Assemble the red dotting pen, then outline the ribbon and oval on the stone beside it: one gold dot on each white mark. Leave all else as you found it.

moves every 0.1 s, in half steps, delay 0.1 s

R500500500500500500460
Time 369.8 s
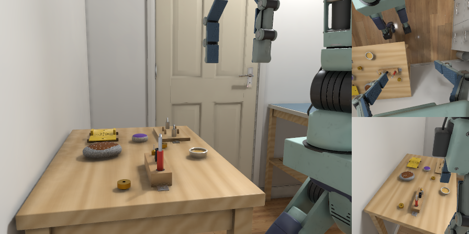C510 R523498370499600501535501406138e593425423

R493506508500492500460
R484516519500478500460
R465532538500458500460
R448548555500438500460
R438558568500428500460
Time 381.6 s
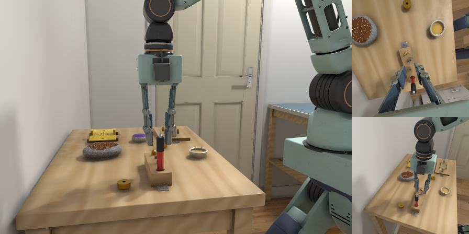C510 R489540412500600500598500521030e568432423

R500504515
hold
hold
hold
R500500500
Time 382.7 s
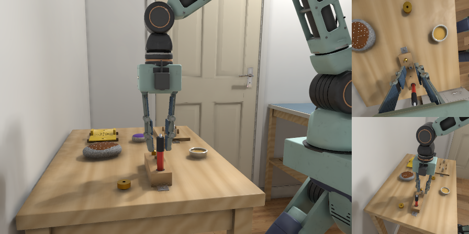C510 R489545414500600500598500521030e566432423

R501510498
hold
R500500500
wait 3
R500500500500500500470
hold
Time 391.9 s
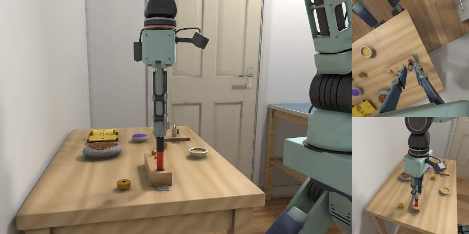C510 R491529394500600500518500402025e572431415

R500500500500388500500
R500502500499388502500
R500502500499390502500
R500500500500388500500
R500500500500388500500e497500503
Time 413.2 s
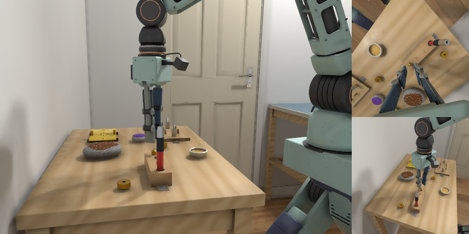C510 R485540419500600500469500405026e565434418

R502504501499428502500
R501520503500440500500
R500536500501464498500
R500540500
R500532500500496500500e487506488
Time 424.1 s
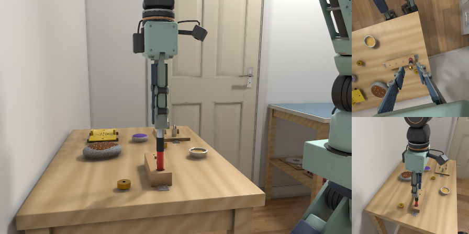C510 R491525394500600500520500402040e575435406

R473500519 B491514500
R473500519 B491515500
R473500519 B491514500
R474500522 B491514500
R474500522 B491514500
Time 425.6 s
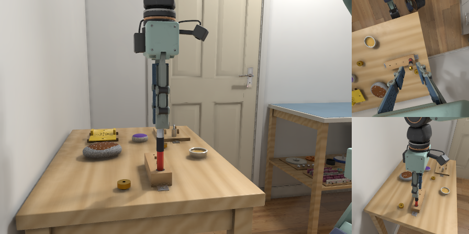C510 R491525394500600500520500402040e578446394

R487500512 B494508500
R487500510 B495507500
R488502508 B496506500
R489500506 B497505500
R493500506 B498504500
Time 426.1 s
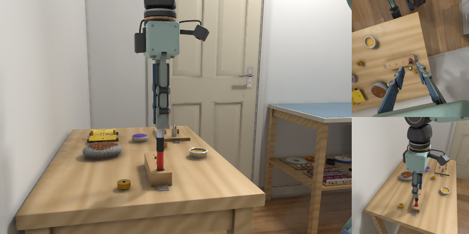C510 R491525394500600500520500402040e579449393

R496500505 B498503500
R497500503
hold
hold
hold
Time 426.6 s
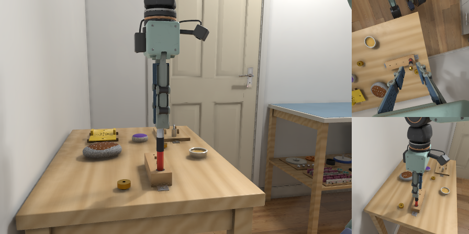C510 R491525394500600500520500402040e579449393

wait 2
R500500500499500502500
R500504500498502510500
R500510500497504523500
R500516500494508541500
R502522501491510555500
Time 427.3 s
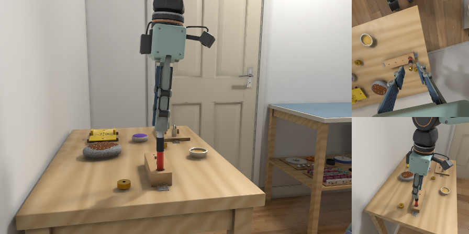C510 R491527394483599498517500401040e589441393

R504524501491512559500
R504522501494512558500
R502520501496510552500
R502516501497506544500
R501518503499506540500
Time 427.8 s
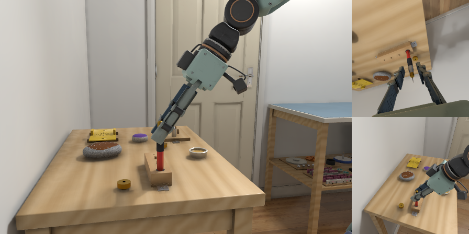C510 R491533393441580495508500400040e607431396

R502518505499508540500
R502516505499510545500e485506537
R499516504500510549500e461516517
R500516494499506551500
R501514498500506543500
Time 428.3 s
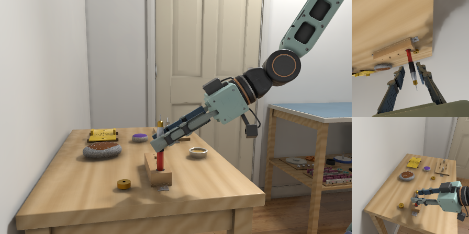C510 R492538394410545500500501400040e601433404

R500508500500504532500
R500504500500502517500
hold
hold
hold
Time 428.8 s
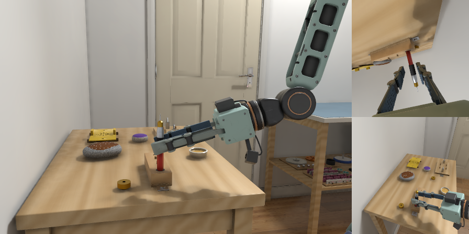C510 R492540394405531502498500400040e593438404

hold
hold
R499498493500500500460
R498496488
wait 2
R500500500
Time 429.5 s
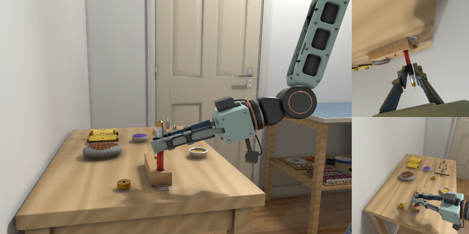C510 R492539392405531502498500400015e594437403

hold
hold
R500498500
R500486500
R500470500
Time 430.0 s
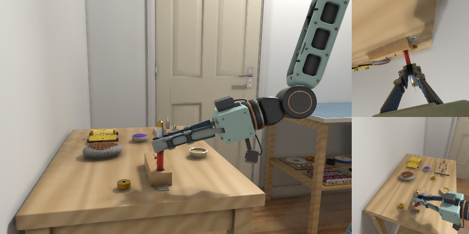C510 R492538392405531502498500400014e595437403

R500462500
R500466500
R500480500
R500492500
hold
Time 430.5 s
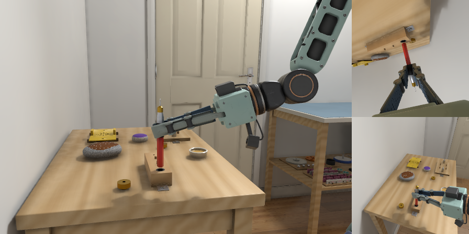C510 R492531392405531502498500400014e601433403

hold
hold
R500480500499502502500
R502462505493504501500
R508460523462516502500
R513472544429530506500
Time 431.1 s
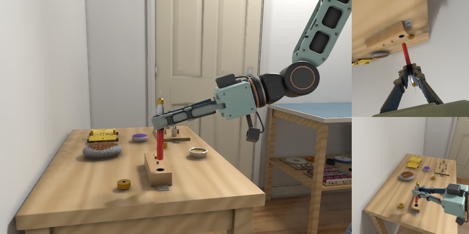C510 R493525394405531504492488401014e607431403

R515486553411536507500
R516496552410536509500
R515500553408538508500
R515500553408540508500
R517500554408540510500
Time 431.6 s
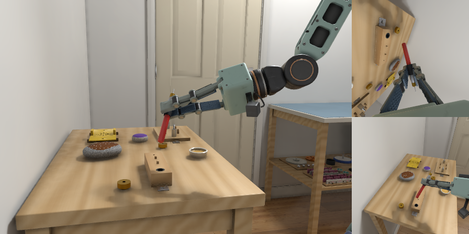C510 R497523409406531511468418453014e612429408

R517500554409538511500
R518500557407540512500
R518500557408540515500
R516500556407540517500
R516500556409540517500
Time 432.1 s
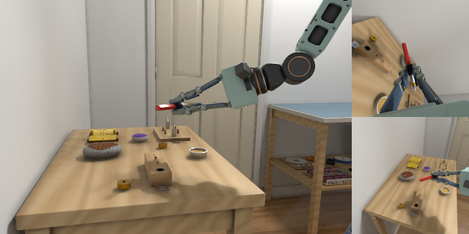C510 R501523424407533518477413543014e617428413

R517500559409542517500
R517502559411542518500e515498521
R518508557410542520500
R517520554413542519500
R512552535434532514500
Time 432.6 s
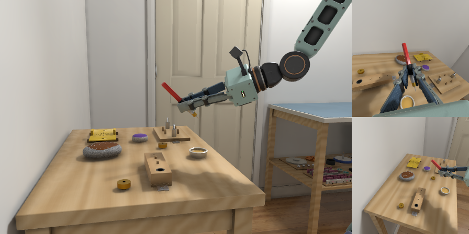C510 R506525440410536524516476596014e619428418

R505576519458520509500
R501574507475512507500
R502554501488506504500
R501528498496504500500
R500508500498502499500
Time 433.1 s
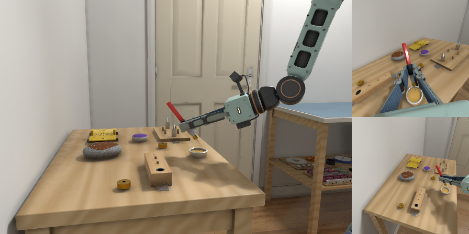C510 R507541443411537526528500596014e607436431

hold
hold
R500500500
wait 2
R500514496e492512520
R499528493e481524537
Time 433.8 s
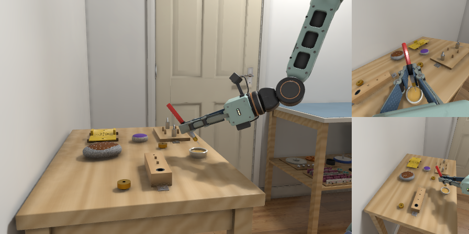C510 R507542442411538526528500596014e606436433

R497532492e472526536
R497528492e473522524
R500518496500498500500
hold
hold
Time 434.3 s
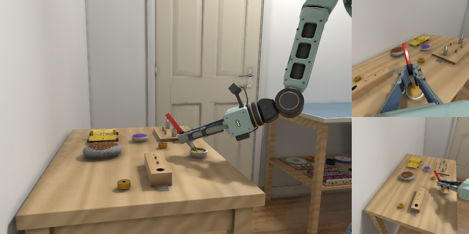C510 R506547441411537525527500596014e602441439

hold
R500482500
R496458500
R474432500
R448422501499500502500
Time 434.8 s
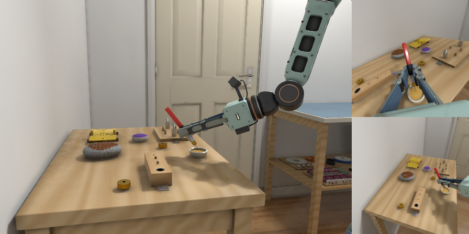C510 R504539441411537526527500596014e608436433

R419440502500498506500
R398466502503496510500
R389488503504496512500
R388496500503496514500
R388498500503494514500
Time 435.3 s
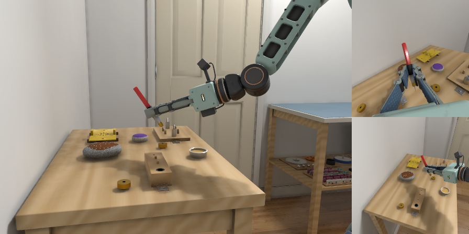C510 R477530441407529524525501597014e598442435

R386498500505494515500
R387498502505494515500
R385504501504494512500
R392516502502496512500
R400528501503496510500
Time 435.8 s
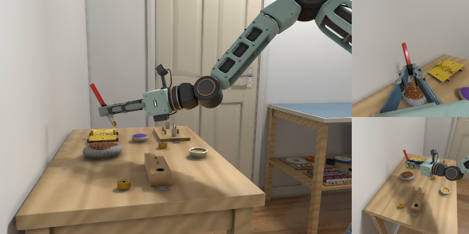C510 R447530442404518520521500598014e579460441

R422536501503498508500
R452536500
R479522498
hold
hold
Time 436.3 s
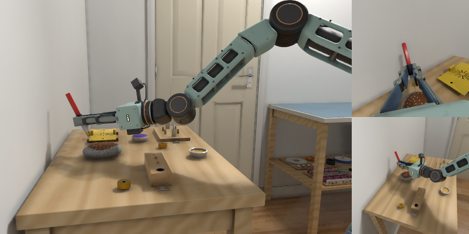C510 R434536442403514520520500598014e571472441

hold
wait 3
R495508496
R492514493e490510492
R494516493e490510494
R499512497e494508500
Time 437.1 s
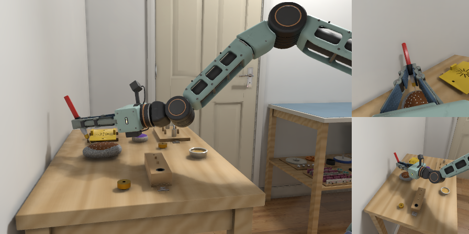C510 R434539441403514520520500598014e569474440

Re497506501
hold
R500498500
R500494500
R499492491
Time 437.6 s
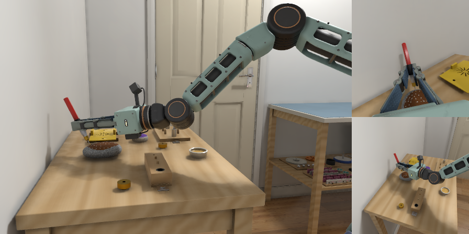C510 R434539441403514520520500598014e569474440

R499496482
R500504485
R500508496
R500508500499498502500
hold
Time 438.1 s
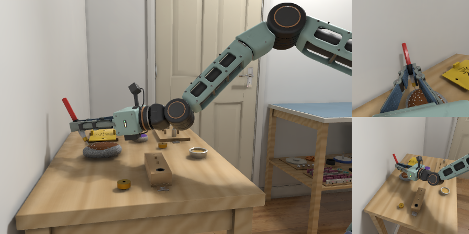C510 R433539438403514519520500598014e569475440

R500498500
R501492498
R502492490
R502496484
R502504486
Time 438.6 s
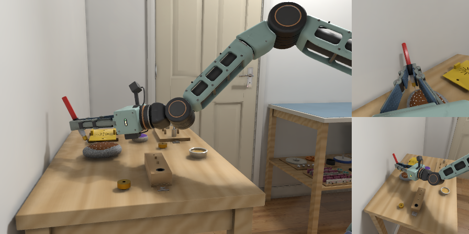C510 R434538437403514519519500598014e569474439

R502510494
hold
R499502502
R499498502
R504488501
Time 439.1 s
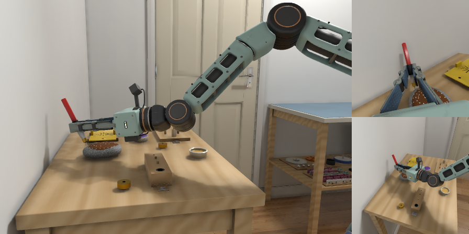C510 R434539436403514519519500598014e568474439

R521470502501502498500
R544454503500502496500
R574454504499502493500e552420493
R596466508497504490500
R607484508497504490500
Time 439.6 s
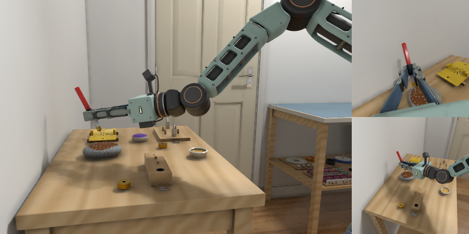C510 R449530437404519520521500598014e580458438

R610498510496506488500
R612502511496506488500
R612502511496504488500
R612504511496504488500
R613504509497506486500
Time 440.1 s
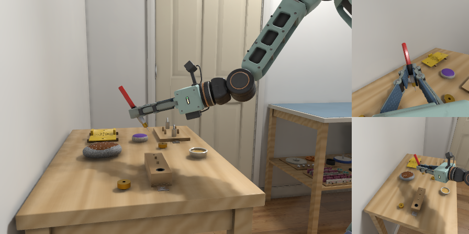C510 R479530439407529523524501597014e599441435

R611510508499506487500
R607522508498504488500
R586548506
R564572502499502497500
R536570502499502497500
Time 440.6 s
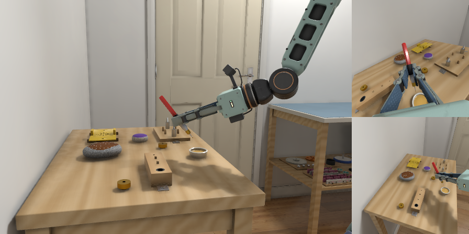C510 R503538441411537525527500596014e609434431

R513550501
R503528499
hold
hold
hold
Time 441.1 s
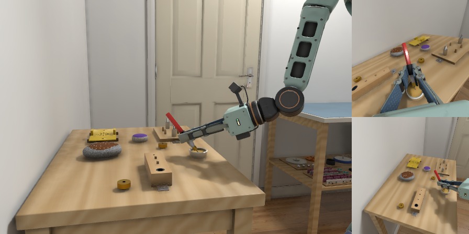C510 R506547441411538526528500596014e602441438

hold
R497478501
R493454501
R470434499
R442428498501498503500
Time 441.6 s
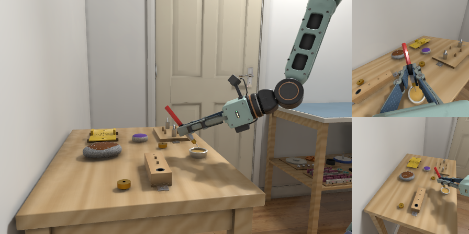C510 R503538441411538526528500596014e608435432

R416446494501498507500
R396470495502496512500
R390490495504496512500
R387496496503494514500
R388498494503494514500
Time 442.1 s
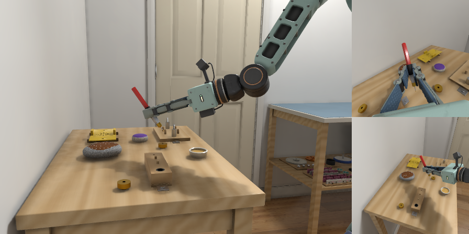C510 R476530439407529524525500597014e597442435

R386500495503494514500
R386500493504496512500
R388502494504496512500
R393514494504496512500e430576502
R399526494504496510500e432582498
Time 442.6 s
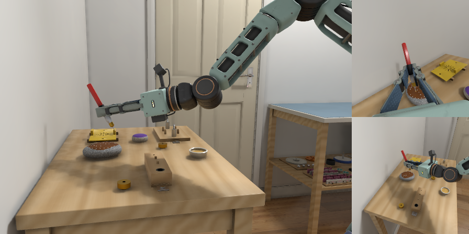C510 R448529438404519521521500598014e582456439

R422534495501496507500e446572500
R451532498500498504500
R478522500
hold
hold
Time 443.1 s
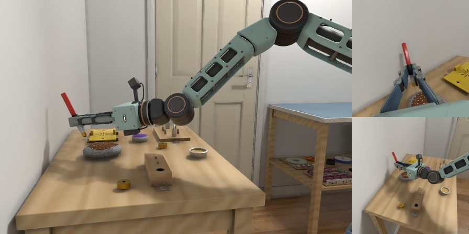C510 R433536437403514519520500598014e569472438

hold
hold
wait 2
R504506489
R510512480
R509512482
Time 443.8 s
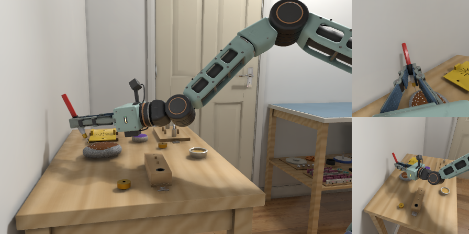C510 R435537435403514519520500598014e569472438

R506508491
R503508497
R501510498
R500508500
R500502500
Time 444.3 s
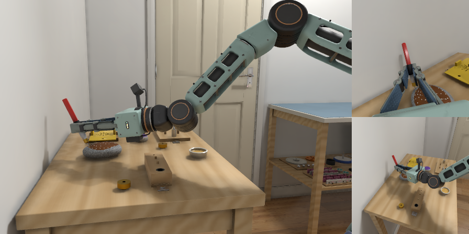C510 R435539434403514519520500598014e568473438

R500496500
R501492498
R510492496
R516496493
R510502496
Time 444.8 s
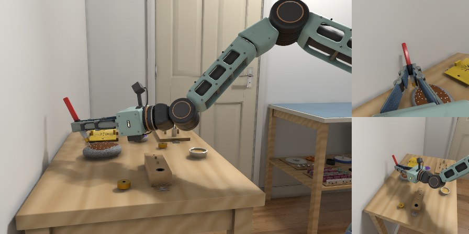C510 R437538433403514519519500598014e570471438

R503510497
R500508500
hold
R500496500
R502492501
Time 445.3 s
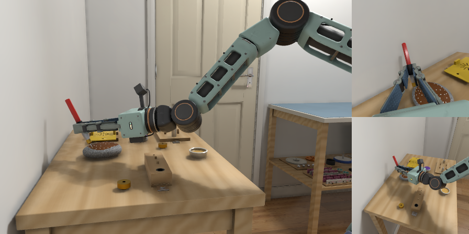C510 R438539433403514519520500598014e569471438

R511492500
R518498499
R512504496
R503508497
R501508498
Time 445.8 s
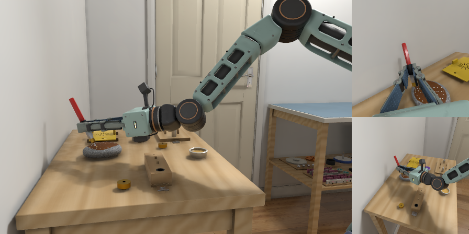C510 R440539432403514519520500598014e570470438

hold
R500498500
R502490501
R519472501501500498500
R540456503499500497500
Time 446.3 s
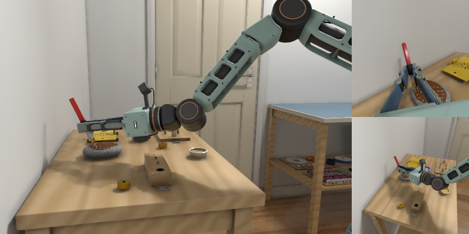C510 R442537432403514519519500598014e572467438

R566456507498502495500
R588466512497504490500
R600480514498506488500
R601496517498506488500e564436485
R603504518496506488500e563442482
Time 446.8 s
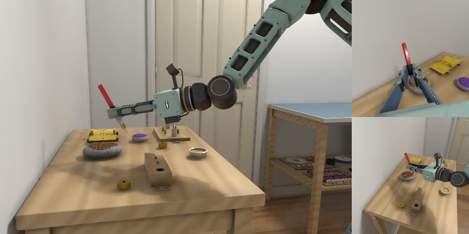C510 R465529435405523522522500597014e589449437

R605502518496506488500
R603502518497506486500
R605506516497504486500
R604514516496504488500
R598528513497504490500
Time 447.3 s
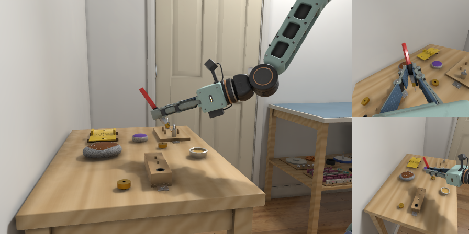C510 R494531439409534525526500597014e607435431

R578552510499504493500
R556570505
R529566503
R511548500
R500524500
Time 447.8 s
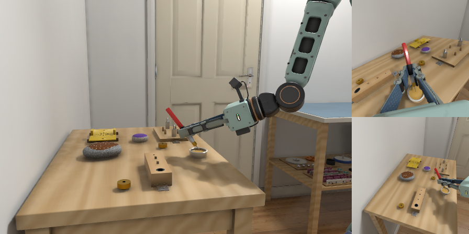C510 R506546441411537526528500596014e603440438

R498504499
R500482500
R496462500
R477440499
R453428498
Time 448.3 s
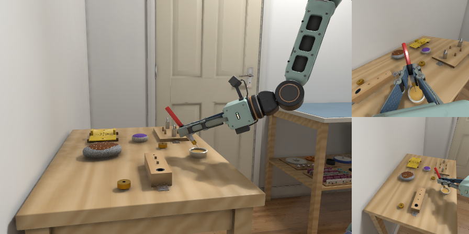C510 R504539441411537526528500596014e608436433

R428442497500498504500
R410466494503496510500
R398486496504494512500
R395494492503494514500
R397496493503494514500
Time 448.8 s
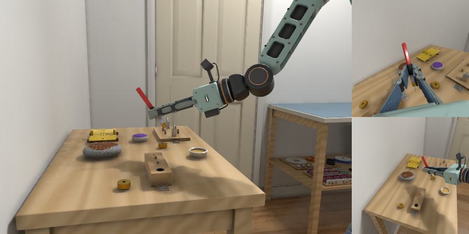C510 R483530440408531524525500597014e603438433

R397498493505496515500
R396498495505496515500
R395502492503494514500
R399514494502494512500
R407528495503496510500
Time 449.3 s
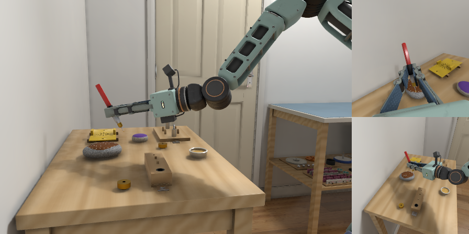C510 R454529438404518521521500598014e585454439

R432532497501498507500
R458530496
R482516497501498503500
R496506500
hold
